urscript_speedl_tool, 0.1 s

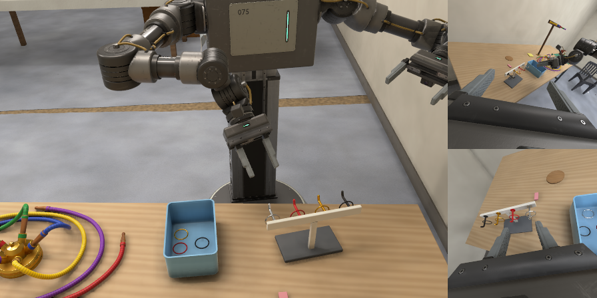R 67 591 748, 35 64 -69, -93 17 -32, 54. L 440 459 872, -75 24 -62, -65 -12 75, 110. Camera 786, -3 58 81, 100 5 0

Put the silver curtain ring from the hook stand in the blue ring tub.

speedl(in_tool([0.017, 0.018, 0.125, -0.22, 0.13, 0.25]), a=5) # right
rq_move(131) # right
speedl(in_tool([0.000, 0.000, 0.000, 0.00, 0.00, 0.00]), a=5) # left
rq_move(0) # left
